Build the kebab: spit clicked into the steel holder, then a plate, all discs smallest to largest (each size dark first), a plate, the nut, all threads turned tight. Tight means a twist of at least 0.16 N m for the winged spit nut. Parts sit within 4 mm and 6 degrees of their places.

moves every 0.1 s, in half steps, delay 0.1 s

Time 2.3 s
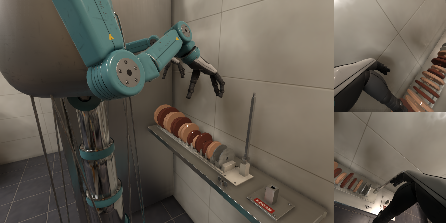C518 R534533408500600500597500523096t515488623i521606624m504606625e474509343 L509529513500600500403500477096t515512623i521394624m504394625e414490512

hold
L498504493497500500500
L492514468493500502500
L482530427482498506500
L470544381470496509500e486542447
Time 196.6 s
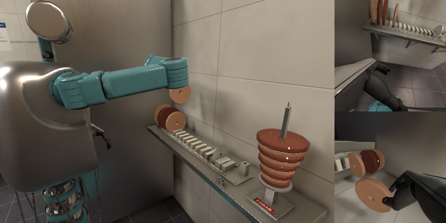C518 R510538497582546534451525584003t516534624i516560625m507545563e507511394 L408612459532565431441456432096t515512623i521394624m504394625e311590451

R551468407476498485500e500476424
R553468407476500485500e498482429
R553470407476500485500e495488430
R554468406476500485500e493492431
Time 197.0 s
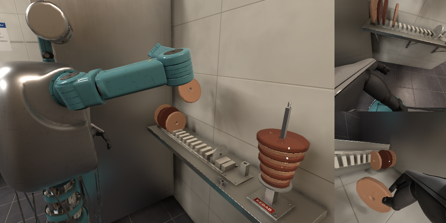C518 R521531477586542528453544577003t517534624i516560625m507545563e507506378 L408612459532565431441456432096t515512623i521394624m504394625e311590451

R552470405474500484500e491496435
R551468407474500484500e489496441
R551468407476498485500
R554468406476498485500
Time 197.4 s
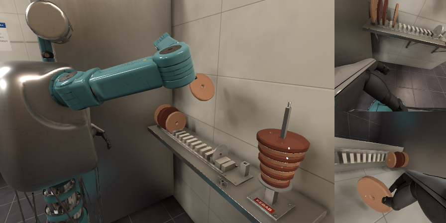C518 R532524457590537522458561567003t518534624i516560625m507545563e505505364 L408612459532565431441456432096t515512623i521394624m504394625e311589451

R554468406476500485500
R551468407476500485500
R549468406476500485500t500531486
R551468407476500485500
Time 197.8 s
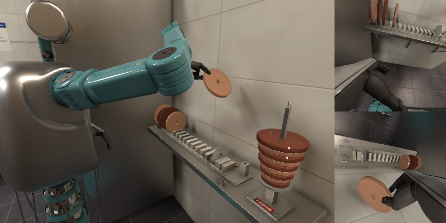C518 R543518437593532518464576554003t518534624i516560625m507545563e503507352 L408612459532565431441456432096t515512623i521394624m504394625e311590451

R551468407477500483500
R551470407475500483500
R551470407474498484500
R549480408476498485500
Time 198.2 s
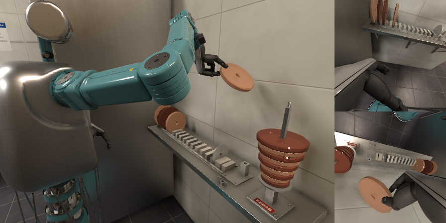C518 R554511416596524514472587540003t518534624i516560625m507545563e499510344 L408612459532565431441456432096t515512623i521394624m504394625e311590451

R547496411477500483500
R544512419477500483500
R540526428476498485500t499531486
R535536434478498486500
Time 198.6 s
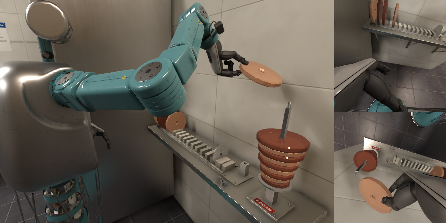C518 R565510397598516512481595524003t518534624i516560625m507545563e496515337 L408612459532565431441456432096t515512623i521394624m504394625e311590451

R532542440480500487500
R530546441480500487500
R531546439480498487500
R525534452485498489500e479528478 Le500500500
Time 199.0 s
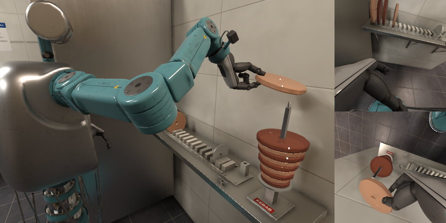C518 R572518384599509511490599508003t517534624i516560625m507545563e491521330 L408612459532565431441456432096t515512623i521394624m504394625e311590451

R512516477
hold
R497500503498500499500
R497498501
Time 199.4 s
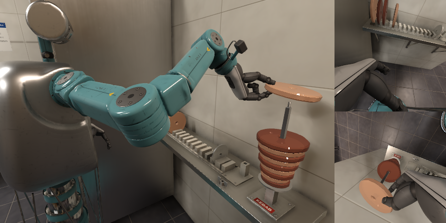C518 R575523378599506511494600501003t517534624i516560625m507545563e488525327 L408612459532565431441456432096t515512623i521394624m504394625e311590451

R501500498
R501518494
R498538488
R498548490497500497500t499531485i506470485
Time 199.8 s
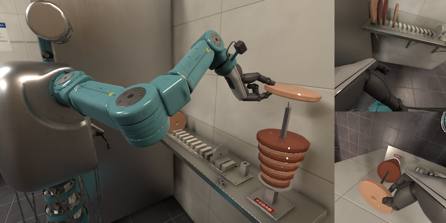C518 R575524377599506511494600501003t517534624i516560625m507545563e488525327 L408612459532565431441456432096t515512623i521394624m504394625e311590451

R497550497494500498500
R498558499492498499500
R499568502491498501500
R500580500491498501500
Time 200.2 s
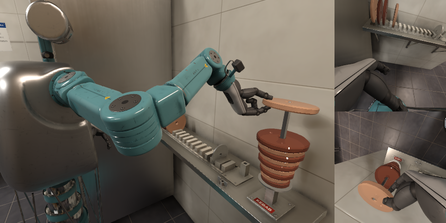C518 R575536376599505511495600497003t514534624i516560625m507545563e485528324 L408612459532565431441456432096t515512623i521394624m504394625e311590451

R500582500
R500564500t504531486
R500538500498500499500e496508498
R500518500
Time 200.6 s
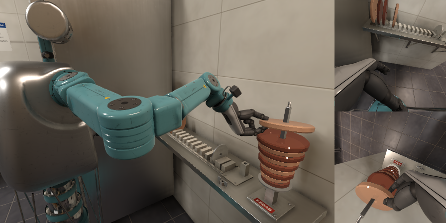C518 R575552376599506512494600493003t512534624i516560625m507545563e483528322 L408612459532565431441456432096t515512623i521394624m504394625e311590451

hold
hold
hold
Rt503517494i503484494
R499498502t501500500i500499500
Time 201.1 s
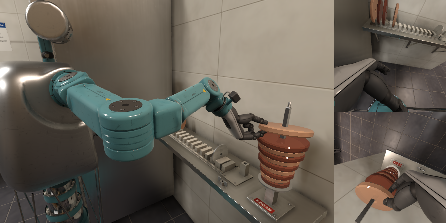C518 R575554376599507512494600492003t513534624i516560625m507545563e483529322 L408612459532565431441456432096t515512623i521394624m504394625e311590451

Rt500499500i500501500
Rt499499500i500501500
Rt498499499i500501499
Rt499498499i500502499
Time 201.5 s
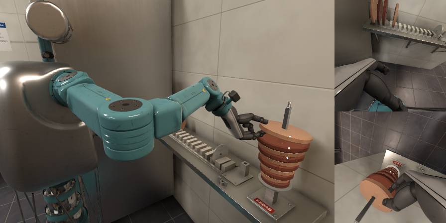C518 R575554376599506512494600492007t514532624i516563626m507545563e483529322 L408612459532565431441456432096t515512623i521394624m504394625e311590451

Rt499497500i500503500
hold
hold
Ri499504500
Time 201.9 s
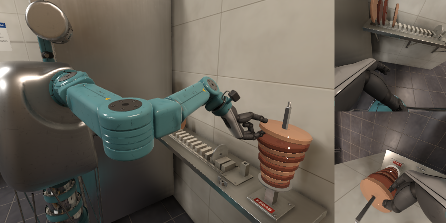C518 R575553376599506512495600492010t513529624i516563625m507545563e483529322 L408612459532565431441456432096t515512623i521394624m504394625e311590451

R496506498
R489514500
R482518501t500501500
R478514501i499506501
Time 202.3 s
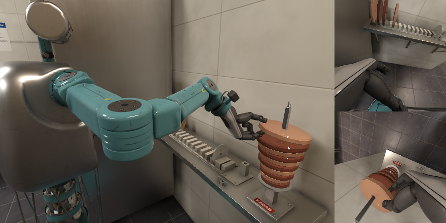C518 R574554376599506512495600493010t512528624i516562624m507545563e482529322 L408612459532565431441456432096t515512623i521394624m504394625e311590451

R473508502
R463504504i499506501
R453504523503500503500
R445506552508502506500t500499500i500499501m500499503
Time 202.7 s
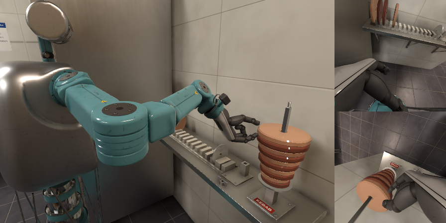C518 R568556377599506512495600492012t513529624i515568625m507545563e480530320 L408612459532565431441456432096t515512623i521394624m504394625e311590451

R444512578513504510500t502499500i501496500m500499506
R447518593517504512500
R452520597517504512500
R452520597517504512500t501500500i500499500m500500502
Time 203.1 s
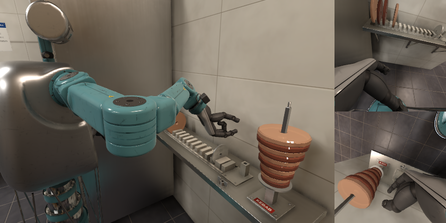C518 R556558391599511510489599501011t514528624i515566626m507544567e485527325 L408612459532565431441456432096t515512623i521394624m504394625e311590451

R451520599517504512500m500500502
R449520598516502513500m500500502
R452518597516502513500m500500502e549466578
R452518597517504512500m500500502e546466585
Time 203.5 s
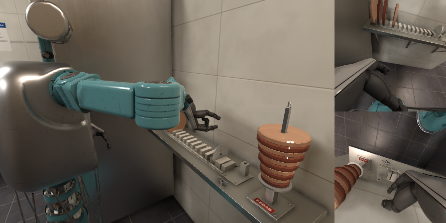C518 R546563412598518509481597513011t515528624i515566626m507544570e497522338 L408612459532565431441456432096t515512623i521394624m504394625e311590451

R452518597519504512500m500500502e538470588
R450520596518504514500m500500502e531480590
R450518596518504514500m499500502e526482592
R450520596518504514500m499500502
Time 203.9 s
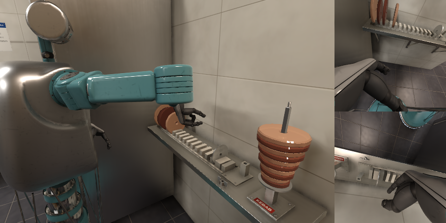C518 R535567433596526509473593526011t515528624i515565626m507544572e505515357 L408612459532565431441456432096t515512623i521394624m504394625e311590451

R452518597520504515500
R450518596521504516500m500500501
R450518596522504514500
R450518596524504515500
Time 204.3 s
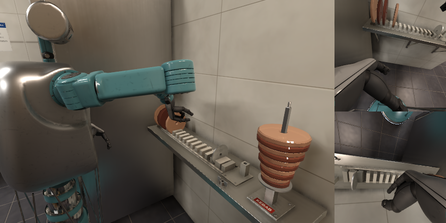C518 R525571453593535510465585540011t515528624i515565626m506544574e509514377 L408612459532565431441456432096t515512623i521394624m504394625e312590451

R450518596523504517500e494508574
R451518594523504517500
R451516594525504517500
R449518593527504518500
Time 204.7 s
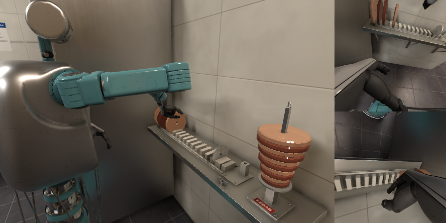C518 R514575474589543512458572555011t515528624i515565626m506543574e508517394 L408612459532565431441456432096t515512623i521394624m504394625e311589450

R451516594529506519500
R451516594529506519500
R449516593530506522500e477532558
R449516593530506522500e474534554
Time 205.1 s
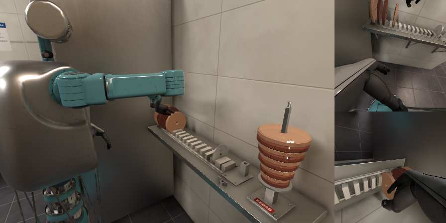C518 R503579494583552518452554569011t515528624i515565626m506543574e504524408 L408612459532565431441456432096t515512623i521394624m504394625e311589450

R451516594531506520500e471540553
R451516594533506521500e465546550
R451516594533506521500e462546549
R451516592533506521500e457544549
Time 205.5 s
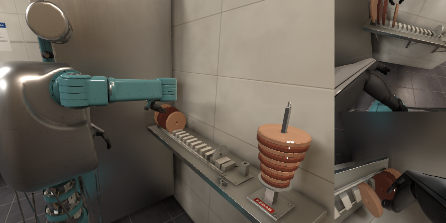C518 R491583515575560526449529581011t515528624i515565626m506543574e497532420 L408612459532565431441456432096t515512623i521394624m504394625e311590451

R460520587529506519500e452548545
R474524580526504516500e452546540
R489522556518502510500
R498512525509500504500
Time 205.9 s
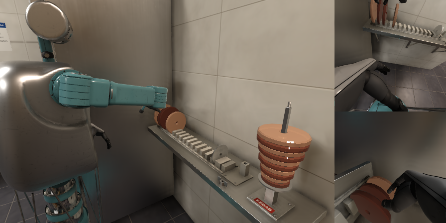C518 R482588534568565535451504587011t515528624i515565626m506543574e487541430 L408612459532565431441456432096t515512623i521394624m504394625e311590451

hold
hold
hold
R518506510493500510500
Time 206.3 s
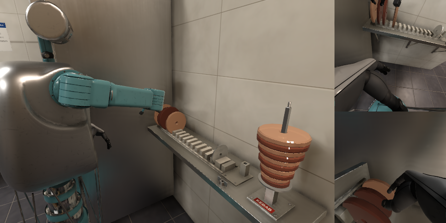C518 R482589537567565537451500587011t515528624i515565626m506543574e485543431 L408612459532565431441456432096t515512623i521394624m504394625e312590451

R533510519489500521500
R533508519489500519500
R523506512493500512500
R514508508
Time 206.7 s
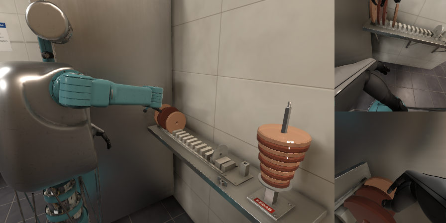C518 R486591540559573533451500587010t515529624i516565626m506543574e483540434 L408612459532565431441456432096t515512623i521394624m504394625e311590451

R511508505
R509510504
R507508505i499501500
R503506503
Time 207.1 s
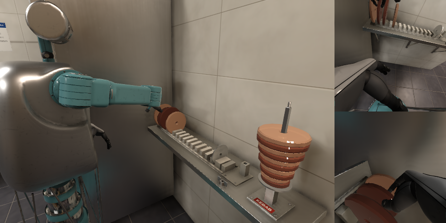C518 R489593541558575532451500587010t515529624i516564625m506543574e482540435 L408612459532565431441456432096t515512623i521394624m504394625e311590451

hold
Ri499502500
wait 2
Rt500504500i500496500
hold
Rt500504500
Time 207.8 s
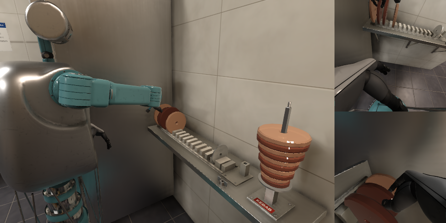C518 R489593541557575533451500587008t515529624i515563625m506543574e482540435 L408612459532565431441456432096t515512623i521394624m504394625e311590451

Rt501504499i501496499
Rt502516495i503484494m500501498
Rt503527489i505474488m500500497
Rt503530487i505471486m500500497
R502504501t503530487i505471486m500500497
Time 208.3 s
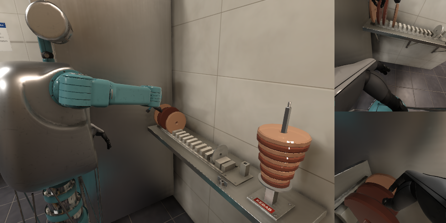C518 R489593541558575533451500587003t515533624i516560625m506543571e481540435 L408612459532565431441456432096t515512623i521394624m504394625e311590451

Rm500500497
Ri505471486m500500497
R502490501m500500497
R502460501
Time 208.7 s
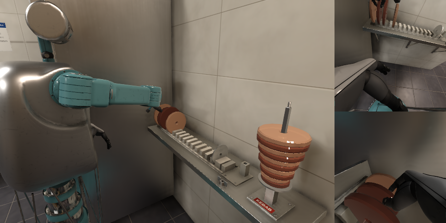C518 R489593541558575532451500587003t515533624i516560625m506543568e481540436 L408612459532565431441456432096t515512623i521394624m504394625e311590451

R500424500t504529487m500500497
R498398499
R500384500e515436496
R500384500m500501498e511432496
